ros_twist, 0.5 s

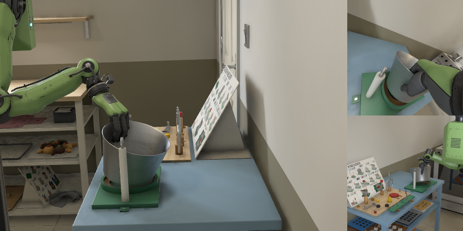R 413 -350 142, 0 0 -100, 66 -75 0, 0, tips 17 45 123, 21 56 125, 5 55 124, -11 55 121. Base. Camera 446 -1845 571, 9 97 -24, 99 -10 -3

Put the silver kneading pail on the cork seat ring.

twist: {linear: {x: -0.034, y: 0.019, z: -0.055}, angular: {x: -0.01, y: 0.00, z: 0.21}}
gripper: {position: 0.000}
thumb: {thumb_x: 0.000, thumb_y: 0.000, thumb_z: 0.000}
index: {index_x: 0.001, index_y: -0.001, index_z: -0.002}
middle: {middle_x: 0.000, middle_y: 0.000, middle_z: 0.000}
ring: {ring_x: -0.001, ring_y: 0.002, ring_z: 0.003}
cmd_vel: {linear: {x: 0.000, y: 0.000}, angular: {z: 0.000}}
